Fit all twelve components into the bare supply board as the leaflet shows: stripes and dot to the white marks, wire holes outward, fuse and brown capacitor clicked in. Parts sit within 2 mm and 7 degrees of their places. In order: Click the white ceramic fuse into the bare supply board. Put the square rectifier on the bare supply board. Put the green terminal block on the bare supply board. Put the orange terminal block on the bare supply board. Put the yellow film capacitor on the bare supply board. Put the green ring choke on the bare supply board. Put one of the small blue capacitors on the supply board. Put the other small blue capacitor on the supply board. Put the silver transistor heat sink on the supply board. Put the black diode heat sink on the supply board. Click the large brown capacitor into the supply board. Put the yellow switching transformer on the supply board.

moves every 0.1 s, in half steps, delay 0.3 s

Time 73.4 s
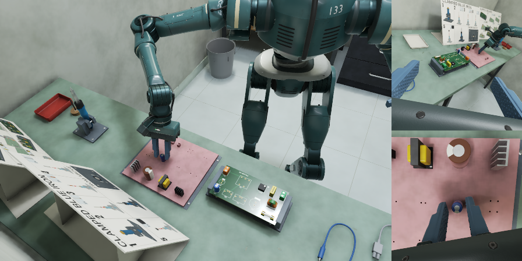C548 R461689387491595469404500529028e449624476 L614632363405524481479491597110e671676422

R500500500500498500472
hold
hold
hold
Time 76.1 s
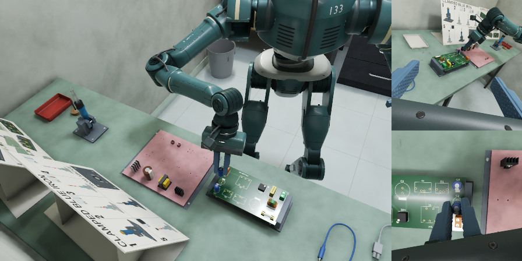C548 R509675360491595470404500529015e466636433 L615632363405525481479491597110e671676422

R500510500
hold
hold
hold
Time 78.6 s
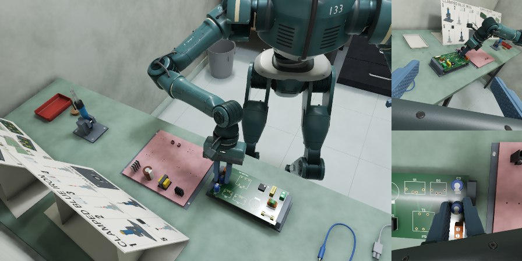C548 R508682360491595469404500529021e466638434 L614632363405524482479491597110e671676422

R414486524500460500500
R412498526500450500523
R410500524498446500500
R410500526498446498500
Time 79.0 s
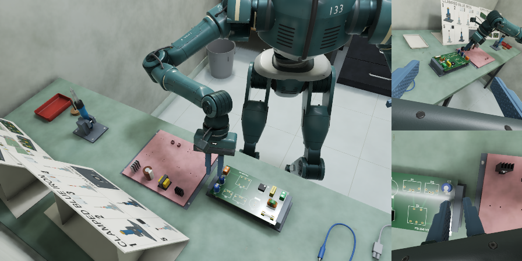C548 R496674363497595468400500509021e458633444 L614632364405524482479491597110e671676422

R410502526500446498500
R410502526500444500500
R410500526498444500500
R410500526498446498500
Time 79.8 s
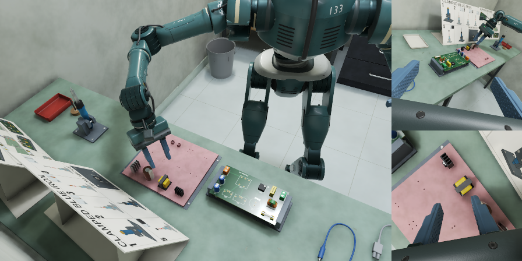C548 R456674374524593474425500433044e451626463 L614632364405524481479491597110e671676422

R457516511500478500500
R471518507500488500500
R484518504
R494516503
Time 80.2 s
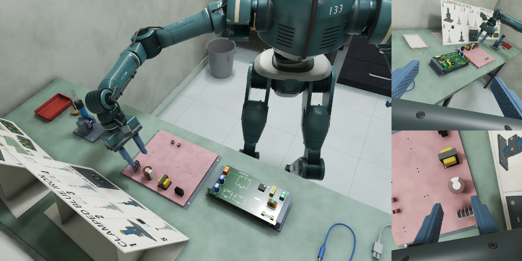C548 R443676378531593480445500416044e452627459 L614632363405524481479491597110e671676422

R498512500
R500510500
hold
hold
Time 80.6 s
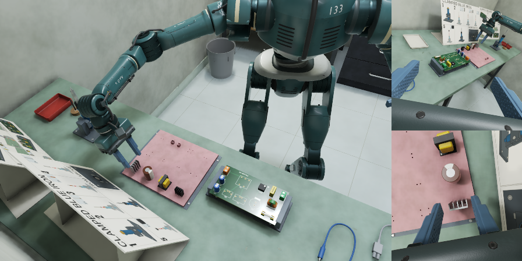C548 R440680378531593481448500415044e452628458 L614632363405524481479491597110e671676422

hold
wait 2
R498512500
R498524500
R500526500
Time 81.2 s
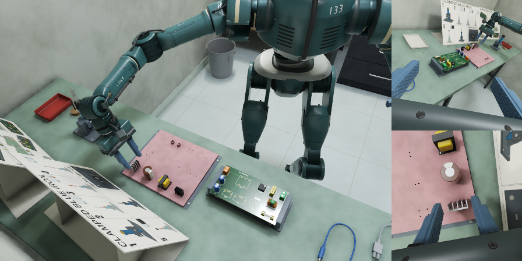C548 R440681378531593481448500415044e452629458 L614632363405524481479491597110e671676422

R502520500
R502514500
R500508500
hold
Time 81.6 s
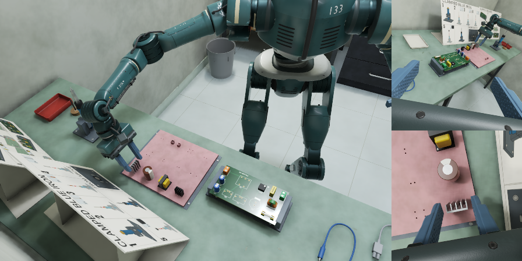C548 R440686378531593481448500415044e453630458 L614632363405524481479491597110e671676422

hold
R500500500500500500460
R500500500500500500460
R500500500500500500460
R500500500500500500465
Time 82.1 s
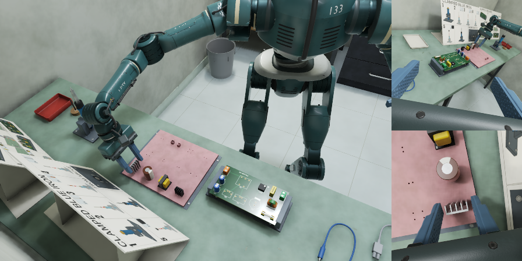C548 R440687378531593481448500415044e453631458 L614632363405524481479491597110e671676422

hold
hold
hold
hold
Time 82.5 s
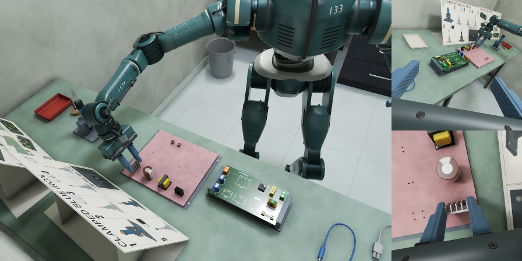C548 R440687378531593481448500415031e453631458 L614632363405524481479491597110e671676422

R500490500
R500476500
R500452498
R504436498500502500500
R527430489500512500500
R554436478500524500500
R575458467500538500500
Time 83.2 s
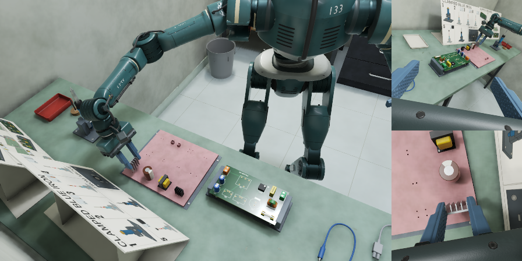C548 R440679378531593481448500415031e452628458 L614632363405524482479491597110e671676422

R586482460498550500500
R592496459498554500500e500498498
R594500459500556500500e503498488
R594498459500556500500e508506469
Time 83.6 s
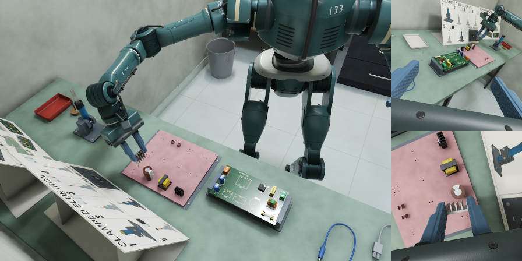C548 R455668372524593473426500433031e451626461 L614632363405524482479491597110e671676422

R594498459498556500500
R592500459498556498500
R592500459498558498500
R592500459498558500500
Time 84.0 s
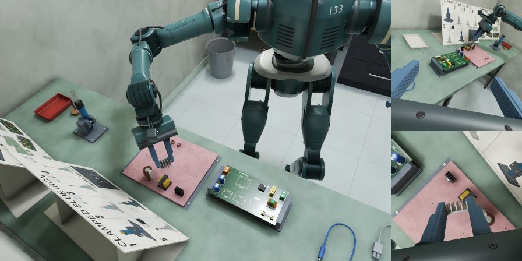C548 R474667364513593466407499464031e453627454 L614632363405524482479491597110e671676422

R594498459498556500500
R592500459500556500500
R590504459500556500500
R584512462498550500500
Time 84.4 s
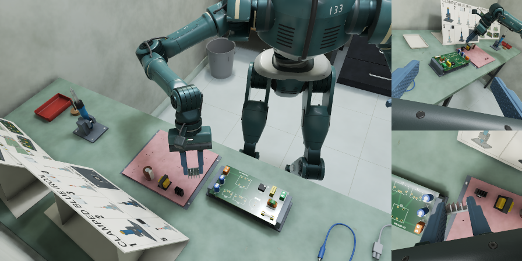C548 R494668355498593463400500506031e461631438 L614632363405525481479491597110e671676422

R575520467498542500500
R552524478500526500500
R531526488500512500500
R515524494
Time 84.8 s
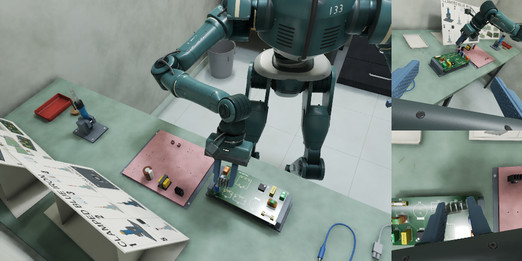C548 R513670347484593467410500544031e477634420 L614632363405525481479491597110e671676422

R506520497
R502514500
R500510500500502500500
hold
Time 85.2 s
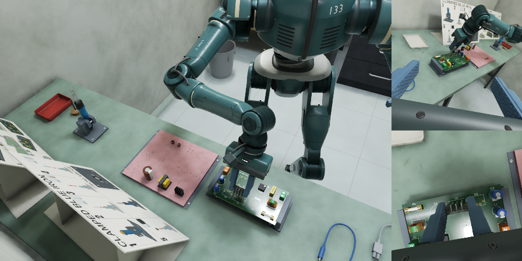C548 R520675344481593469414500551031e481636417 L614632363405525481479491597110e671676422

hold
hold
hold
hold
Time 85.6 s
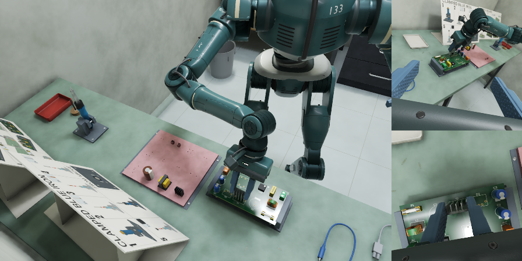C548 R520677344481593469415500552031e482637418 L614632363405524481479491597110e671676422

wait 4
R498500500
hold
hold
hold
R502504500
R502510500
R500510502
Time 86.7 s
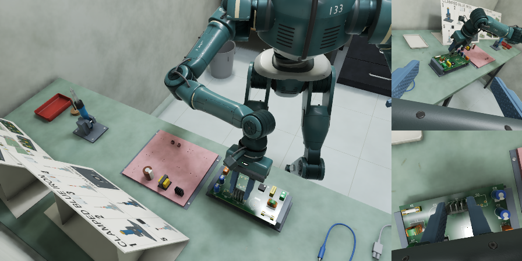C548 R520677344481593469415500552031e481637418 L614632363405524481479491597110e671676422

R500508502
R500506500
R500508500
R500506500
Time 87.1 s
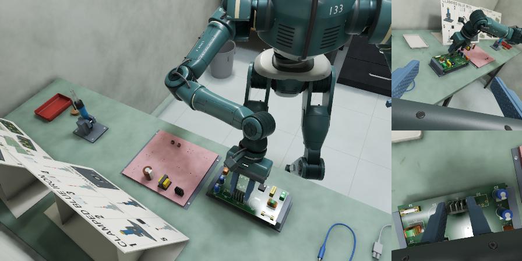C548 R520678345481593469415500552031e482637418 L614632363405524481479491597110e671676422

R500506500
hold
hold
R498504500500500500510
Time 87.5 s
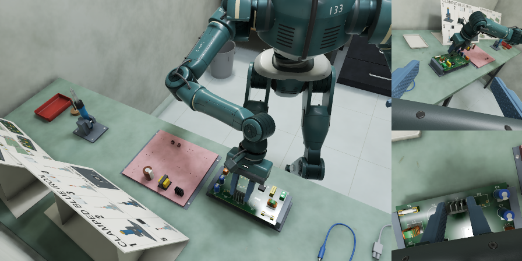C548 R520679345481593469415500552031e482638418 L614632364405524481479491597110e671676422

R498504500500500500505
R500502500
hold
R500496500
R498476500500498500500
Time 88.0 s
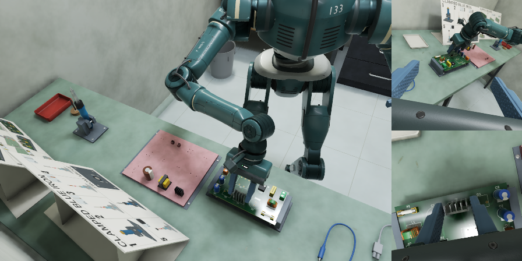C548 R520680345481593469415500552036e482638418 L614632363405525482479491597110e671676422

R490456503500494500500
R469460508500474500500
R447478512502452498489
R437492515502440498500
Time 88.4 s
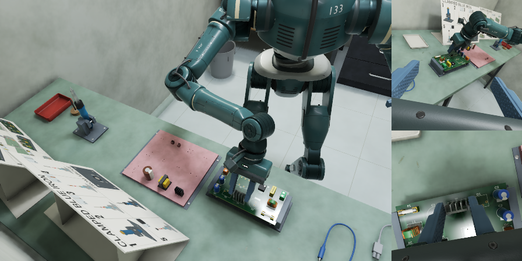C548 R519676345481593469414500551036e480636418 L614632363405524482479491597110e671676422

R440500517502436500500
R440500517502436500500
R439500515502436500500
R439502515500436500500
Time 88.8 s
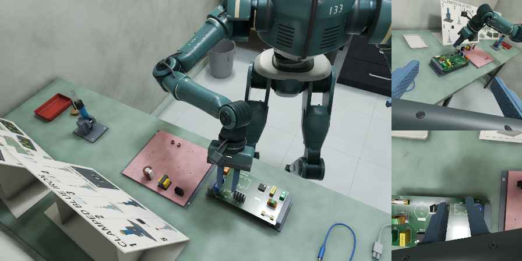C548 R508672347494593464401500517025e468633430 L614632363405524482479491597110e670676422

R439504515500436500500
R440506517502436500500
R441510515502436500500
R443518515502436500500
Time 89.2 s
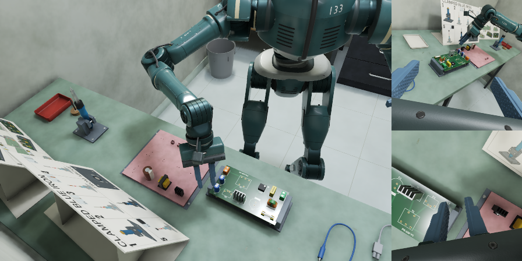C548 R495672351511593466405500468025e460631440 L614632363405524482479491597110e671676422

R447524514500438500500
R459528511500450500500
R473530507500466502500
R487528506500482502500
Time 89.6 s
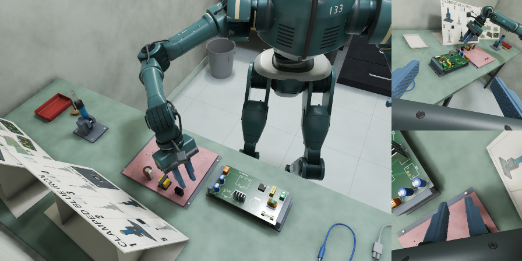C548 R482675354526593475430501428025e459631442 L614632363405524481479491597110e671676422

R494522503
R498514500500498500500
R500510500
hold
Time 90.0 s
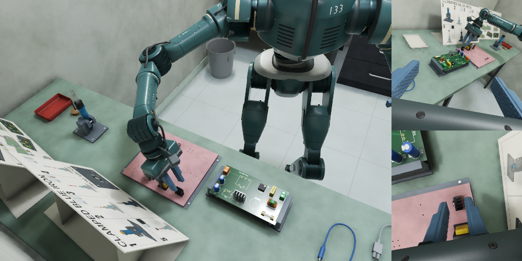C548 R476681355531593481448500415025e460632441 L614632363405524481479491597110e671676422

hold
hold
hold
hold
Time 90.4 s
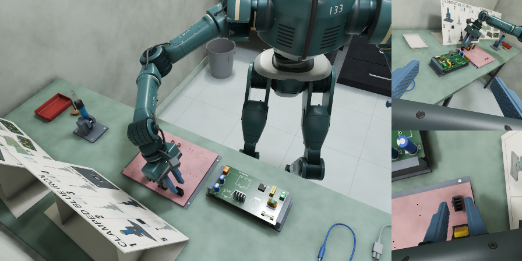C548 R476683355531593481448500415025e460633441 L614632363405524481479491597110e671676422

R500510498
R500520498
R500520500
R502514500
R502506500
hold
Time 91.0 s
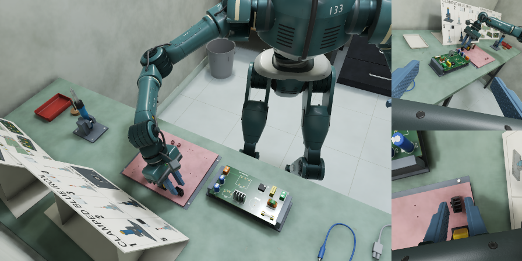C548 R476686355531593481448500415025e461634441 L614632363405525481479491597110e671676422

R500500500500500500475
hold
hold
hold
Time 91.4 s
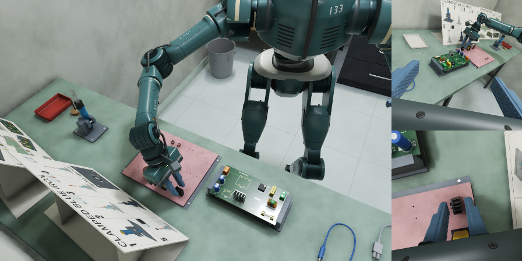C548 R476687355531593481448500415025e461634441 L614632363405524481479491597110e671676422

hold
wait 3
R500490500
R500476500
R500452500
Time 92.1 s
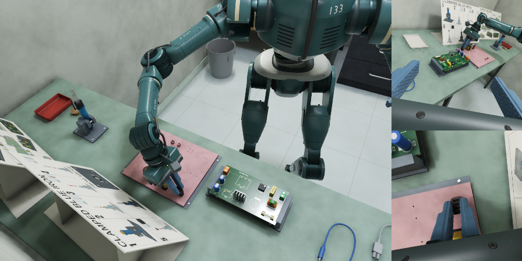C548 R476687355531593481448500415012e461634441 L614632363405524481479491597110e671676422

R504434500
R522422495
R547424493
R575446487
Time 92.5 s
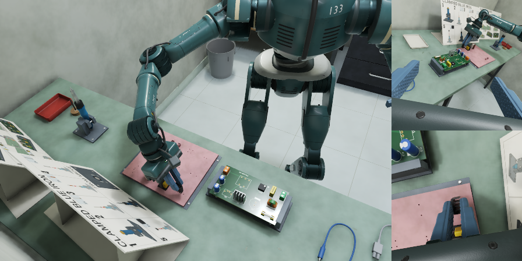C548 R477675355531593481448500415012e460631440 L614632363405524482479491597110e671676422

R595472485
R605490482500500500500
R603500482
R585516486
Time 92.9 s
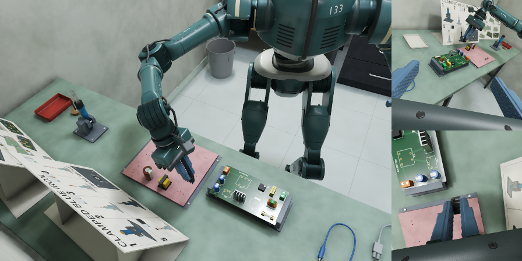C548 R492665353531593482448500414012e462628436 L614632363405524481479491597110e671676422

R561532491
R534540496
R510538499
R500530500
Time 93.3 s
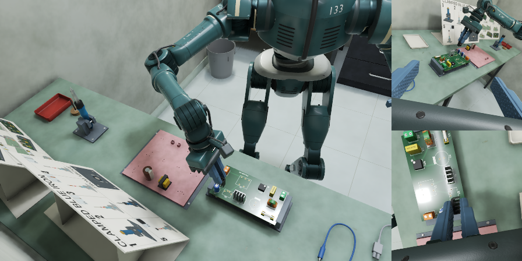C548 R511668350530593482448500415012e467630429 L614632363405524481479491597110e671676422

R500522500
R500514500
R500508500
hold
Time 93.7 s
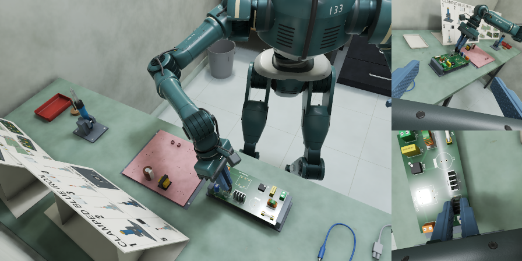C548 R512675350531593482448500415012e468633429 L614632363405524481479491597110e671676422

R500502500
hold
hold
hold
hold
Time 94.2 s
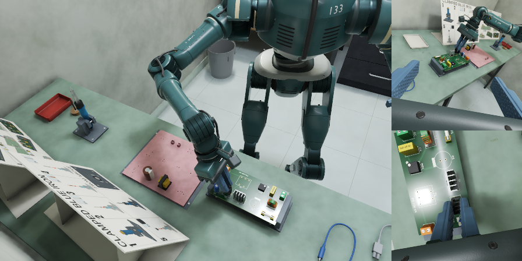C548 R512676350531593482448500415012e468634429 L614632363405524481479491597110e671676422

hold
R498504500
R498510502
R500510502
R500508500
R500506498
R500508500
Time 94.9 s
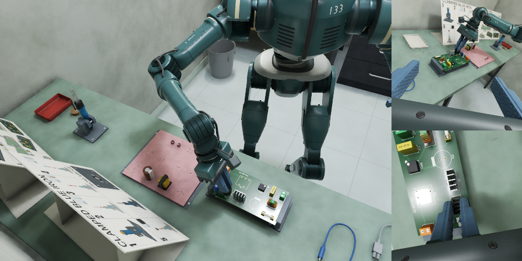C548 R512678350531593482448500415012e468634430 L614632363405524482479491597110e671676422

R500506500
R500506500
hold
hold
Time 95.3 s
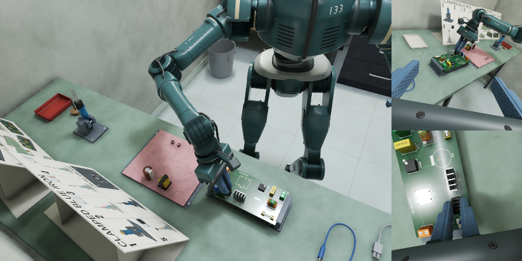C548 R512679350531593482448500415012e468635430 L614632363405524481479491597110e671676422

R500502500500500500510
R500502500500500500505
hold
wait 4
R500500500
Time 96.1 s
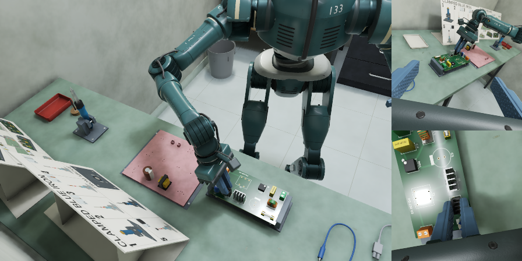C548 R512679350531593481448500415013e468635430 L614632364405524481479491597110e671676422

R498488500
R496466500
R479458506500512500500
R448470520500532500500
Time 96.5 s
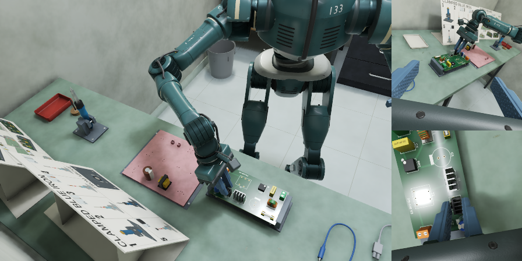C548 R512679350531593482448500415017e468635430 L614632363405524482479491597110e671676422

R427484527500548500525
R423494527498556500500
R423500527498558500500
R425500527500560500500
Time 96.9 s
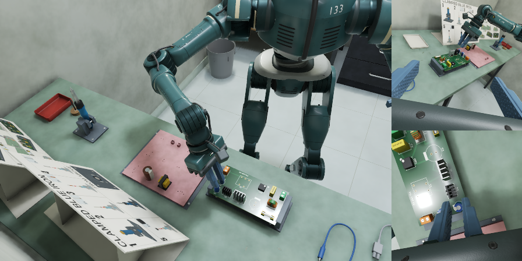C548 R502672353526593475431500428020e462632437 L614632364405524482479491597110e671676422

R425500527500560500500e475484549
R423500527500560500500e477482549
R423500527500560500500
R425500527500560500500
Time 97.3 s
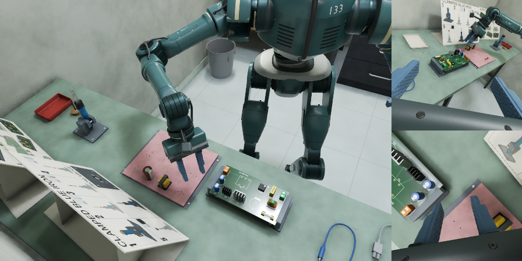C548 R485672359512593466406500465042e455629449 L614632363405524482479491597110e671676422

R423500527498560500500
R425502527498560502500
R427508527500558502500
R434514524500552500500
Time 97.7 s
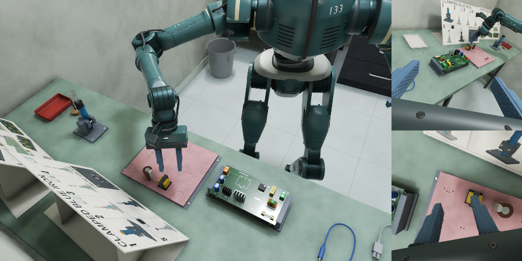C548 R468672365496593463401500511042e452627458 L614632363405524482479491597110e671676422

R446520520500540500500
R463524514500524500500
R479522506500510500500
R490520503500504500500
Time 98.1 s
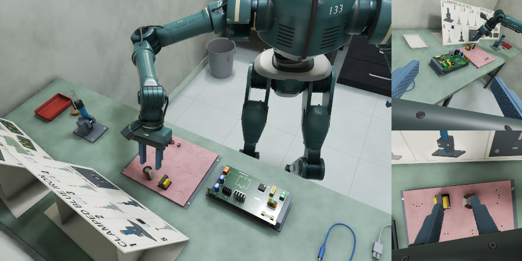C548 R453675370483593468412500548042e451626462 L614632364405524481479491597110e671676422

R496516502
R500510500
R500506500
hold
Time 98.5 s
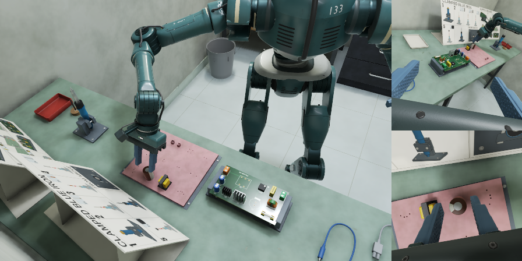C548 R450679371481593469415500552042e451627463 L614632363405524481479491597110e671676422

R500500500
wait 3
R502514500
R502526500
R500528500
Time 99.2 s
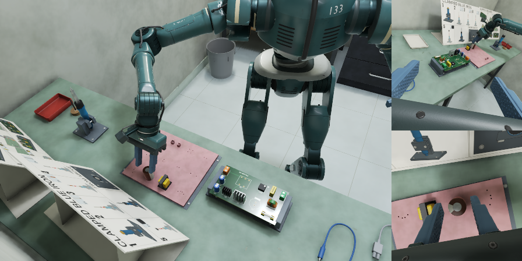C548 R450680371481593469415500552042e451627463 L614632363405524481479491597110e671676422

R500520500
R500514500
R500510500
hold
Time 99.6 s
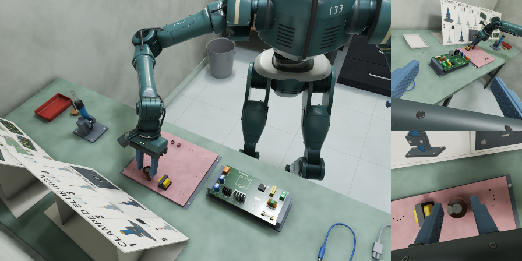C548 R451685371481593469415500552042e451629463 L614632363405524481479491597110e671676422

hold
R500500500500500500460
R500500500500500500460
R500500500500500500460
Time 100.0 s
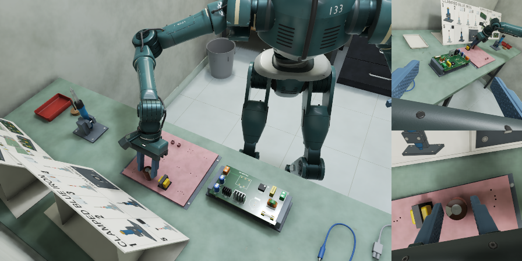C548 R451686371481593469415500552042e451629463 L614632363405524481479491597110e671676422

hold
hold
hold
hold
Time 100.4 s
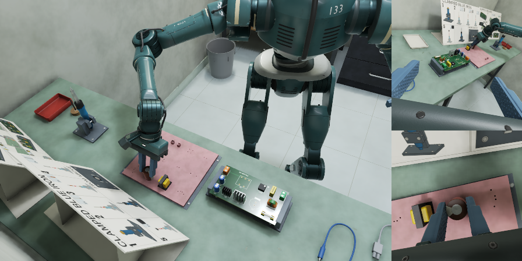C548 R451686371481593469415500552029e451629463 L614632363405524481479491597110e671676422

hold
R500490500
R500478500
R500456500
R504438500500498500500
R523428491500488500500
R544430481500474500500
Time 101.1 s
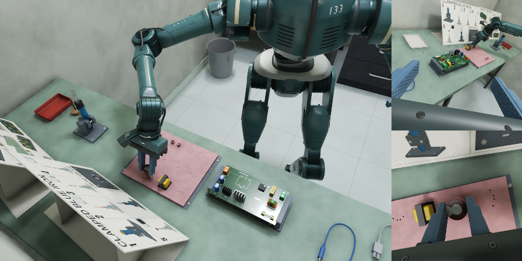C548 R451681371481593469415500552029e451628463 L614632363405524482479491597110e671676422

R567448472500460502500
R581468469500452500500
R589482466502448500500e510500463
R591490465502446500500
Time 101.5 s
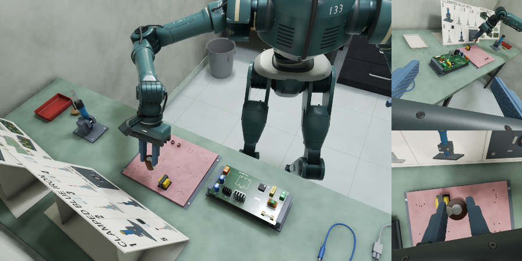C548 R460667368487593465406500535029e451626460 L614632363405524481479491597110e671676422

R591496465500446498500
R589500466500446498500
R591500465500446500500
R591500465500446500500
